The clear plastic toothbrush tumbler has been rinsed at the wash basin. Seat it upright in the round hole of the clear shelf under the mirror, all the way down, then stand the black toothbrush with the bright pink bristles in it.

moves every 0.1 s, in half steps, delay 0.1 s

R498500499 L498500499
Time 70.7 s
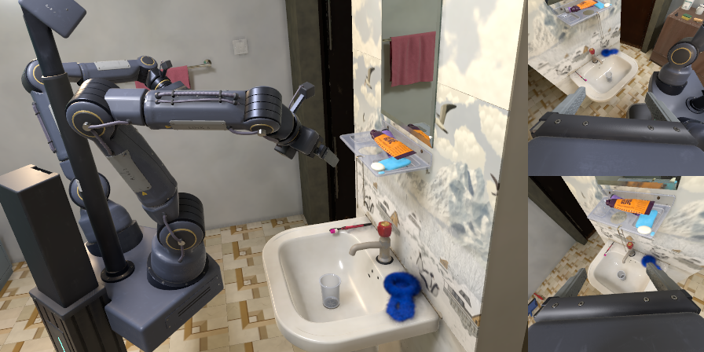C525 R515592470542566563570520432110e412547440 L429592566562561451433508426110e334545545

R502498501501500498500
R507490508503500495500
R517478521504500486500e501500503
R527464537508500479500e500498504
R538452551511500472500e500498504
R544438563514502465500e501498503
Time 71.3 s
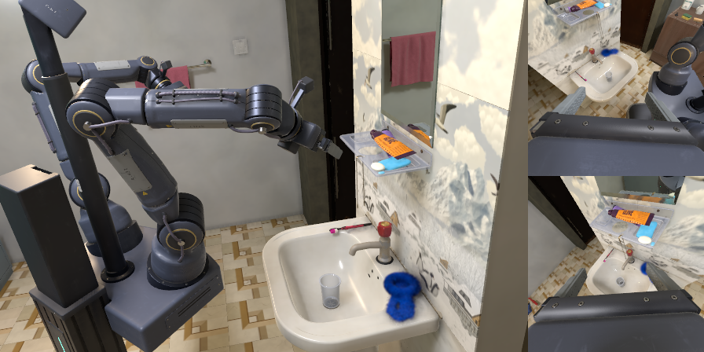C525 R518588474548560564572516432110e412547440 L429592566562561451433508426110e334546545

R547424569517506459500e500500504
R545416570520510458500e498500504
R542412571521514459500e500500504
R538414564522520462500e500498504
R531422557521524466500e500498504
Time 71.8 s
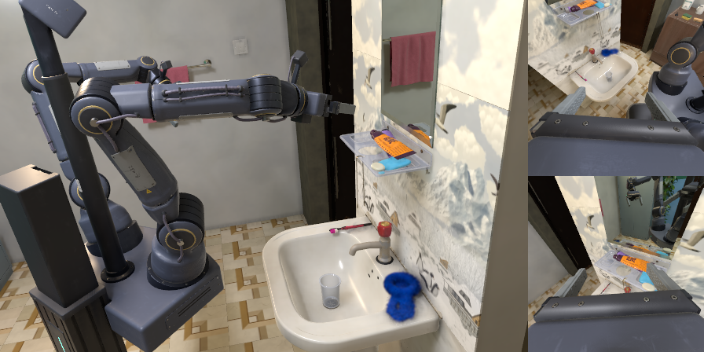C525 R530570491567531568570503429110e413546442 L429592566562561451433508426110e334546545

R524438547519528474500e501498503
R517456539517532484500e501498503
R509482528511534494500e501498503
R499504522507534503500e501500503
R490528517502532514500e503500504
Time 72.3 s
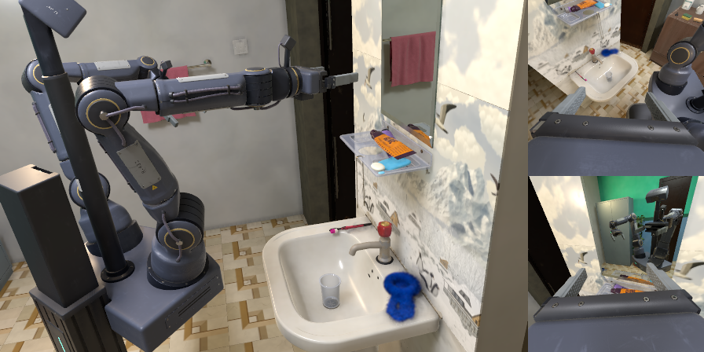C525 R536556503586508551551502414110e414545443 L429592566562561451433508426110e334545545

R482542514498530519500e502498505
R473560511493524525500e502496505
R467566509490520526500e502498505
R463566507487516527500e503498504
R463560507486512524500e504500502
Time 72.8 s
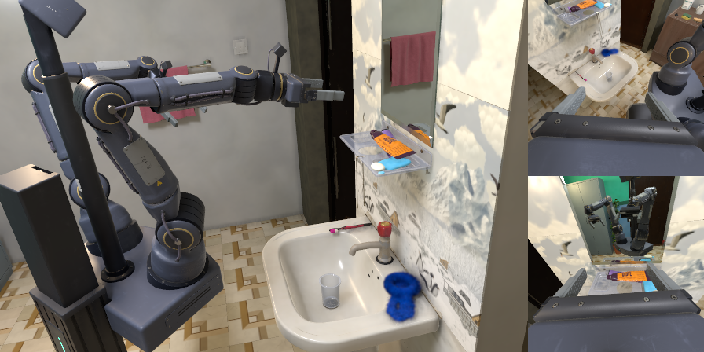C525 R531569507593525528528505404110e414545445 L429592566562561451433508426110e334545545

R464550505490508522500e504500500
R472538502492506516500e504500500
R482522500495504511500e503498499
R492510498
hold
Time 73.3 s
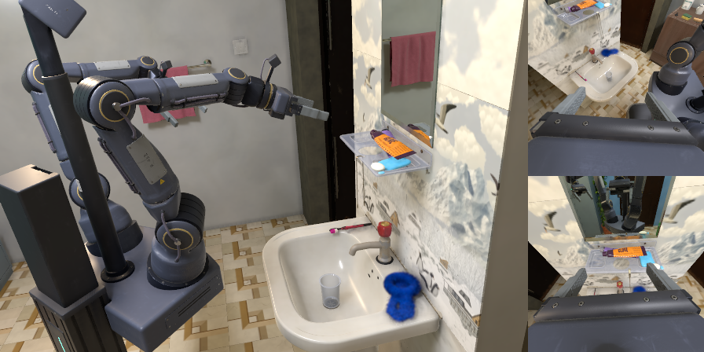C525 R523580509589542518520500402110e414545445 L429592566562561451433508426110e334546545

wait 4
R499498497
hold
hold
R513514500498500508487
R530532501498500514466
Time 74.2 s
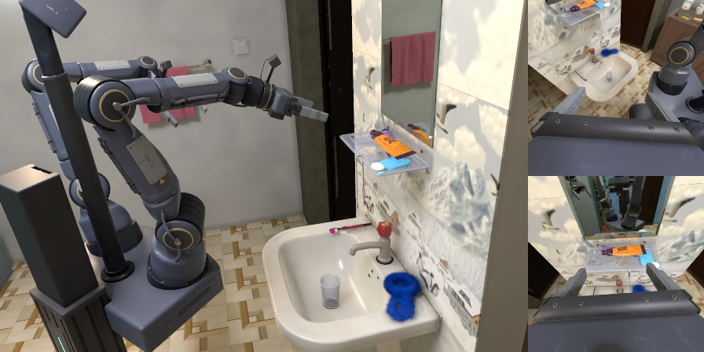C525 R523581509589543518520500402110e414545445 L429592566562561451433508426110e334545545

R549548503496500522500 L501498498
R558556503495500524460
R562560505494498526465
R562562505493498528460
R561564507493500528473
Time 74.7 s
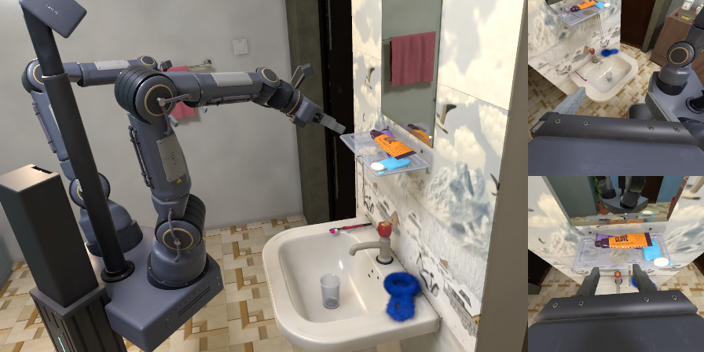C525 R537594510578561516520500402053e435543445 L429592566562561451433508426110e334545545

R559562506494500526472
R557556505495500524500
R556546504496500522497
R547532504498500514500
R538518504
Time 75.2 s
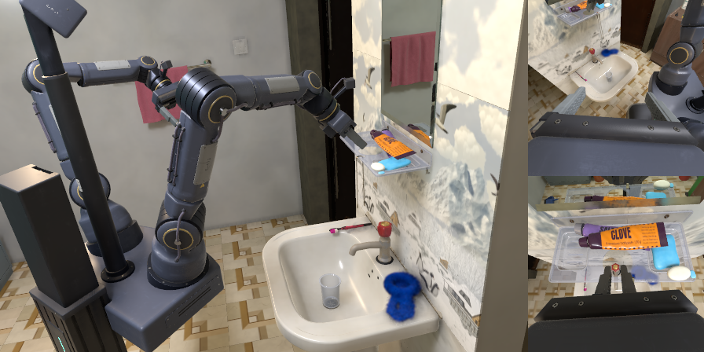C525 R553609512562578513520500402016e462548447 L430592566562561451433508426110e334545545

R530506503
R525502503
R523498502
R520496500
R517494501
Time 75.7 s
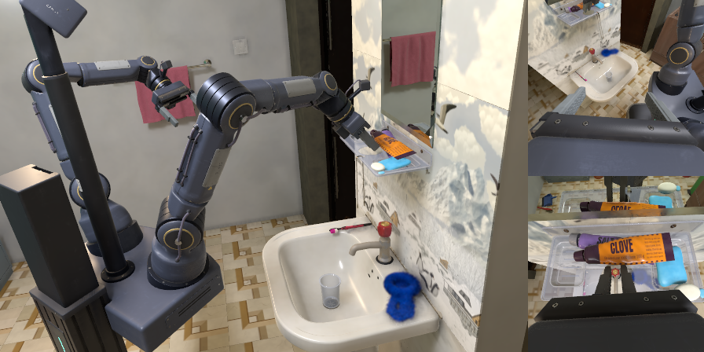C525 R560611513561578512520500402016e472552448 L430592566562561451433508426110e334546545

R517492501
R517492501
R515494501
R509496500
hold
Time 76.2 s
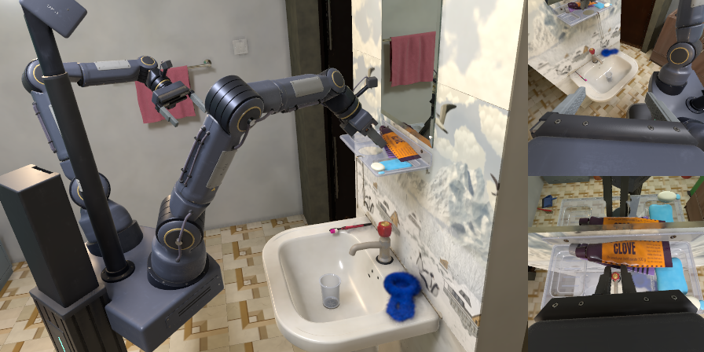C525 R565609513561578512520500402016e475554449 L430592566562561451433508426110e334545545

hold
hold
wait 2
R496498500
hold
hold
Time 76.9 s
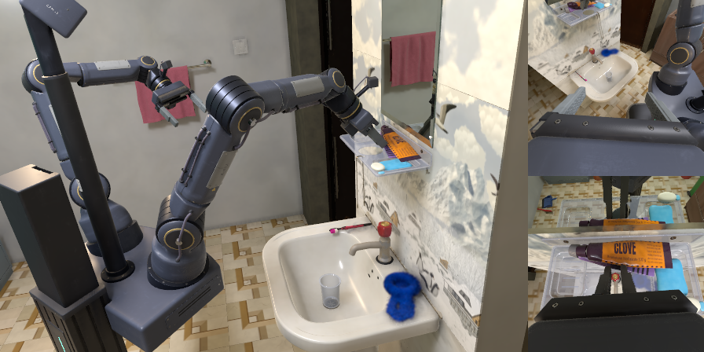C525 R565609513561578512520500402016e476554449 L430592566562561451433508426110e334545545

R498498499
hold
R495498497
R479496497
R459492494500500500504
R437488493
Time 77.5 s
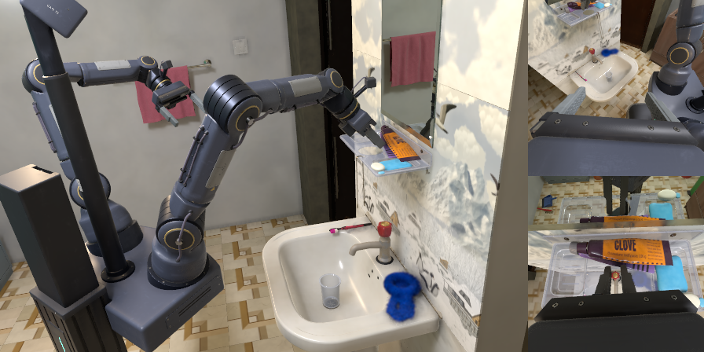C525 R562609513561578512520500402016e474554449 L430592566562561451433508426110e334545545

R420488491500500500514
R406490489
R398494487500500500512
R395504488
R399518490499498502509
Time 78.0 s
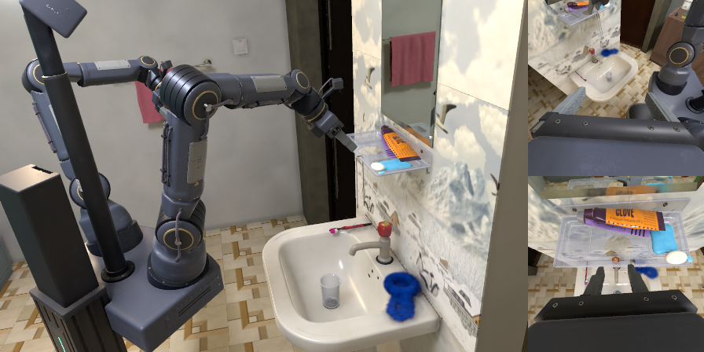C525 R540607511562577512520500402042e455546446 L429592566562561451433508426110e334545545

R416548491e433488502
R437578493499496502505
R465600495502496501500
R481608498502494501506
R492610498499494502500
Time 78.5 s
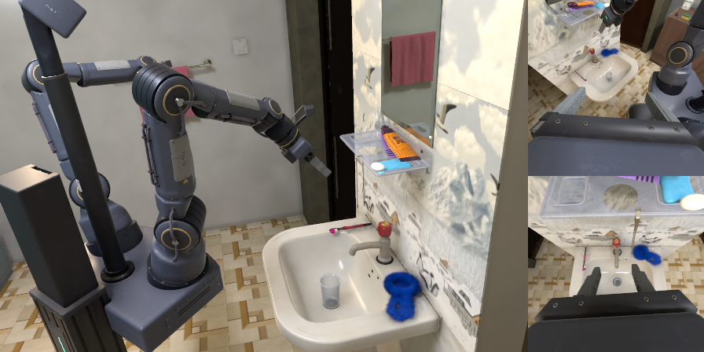C525 R524625509561578514523500403062e443544446 L429592566562561451433508426110e334546545

R492610498499494502506
R491614500500494500500
R491610500501494498505
R491610500501494498500e624564499
R492610498500494500506e626578500
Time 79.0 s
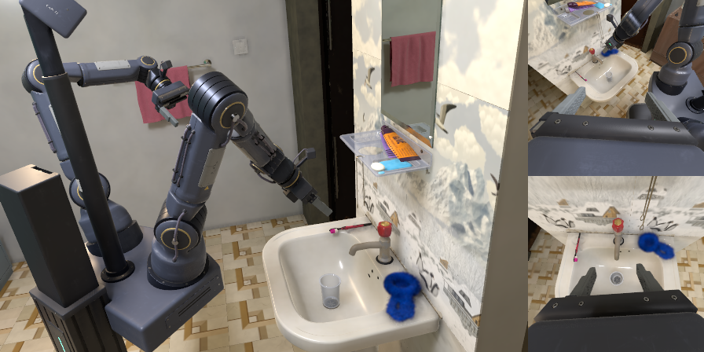C525 R522654509560578517528499404073e468551446 L430592566562561451433508426110e334546545

R494610499502494501500e621592502
R493610501501494498505e616606506
R491608500501494498500
R491608500501494498506
R492610498500494500500
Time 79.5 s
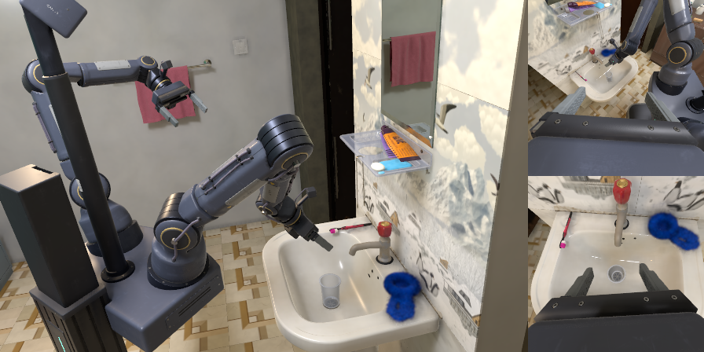C525 R521683509559578521533500406090e498576447 L430592566562561451433508426110e334546545

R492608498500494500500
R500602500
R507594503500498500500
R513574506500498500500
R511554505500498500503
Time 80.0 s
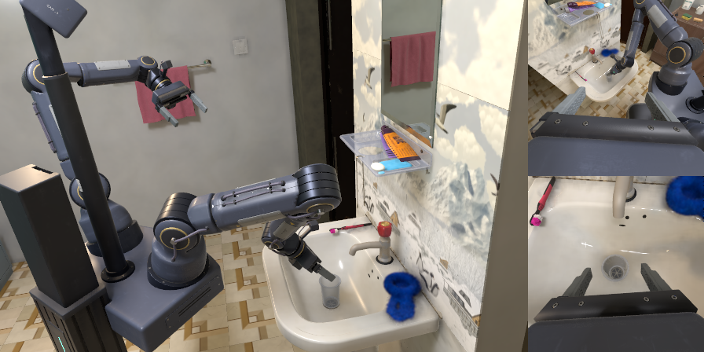C525 R521710510558578522536500407090e513605449 L430592566562561451433508426110e334546545

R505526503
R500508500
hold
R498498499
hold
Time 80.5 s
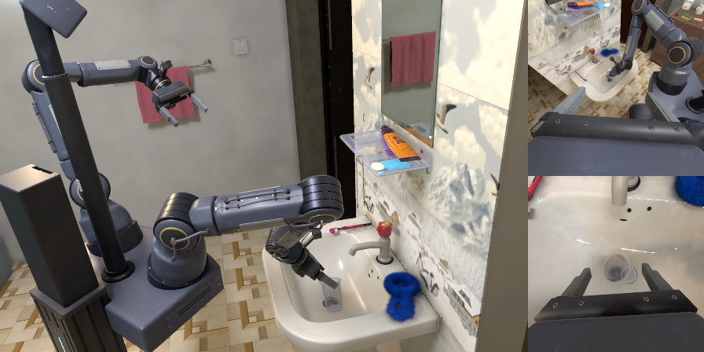C525 R522715510558578523537500407093e514612450 L430592566562561451433508426110e334546545

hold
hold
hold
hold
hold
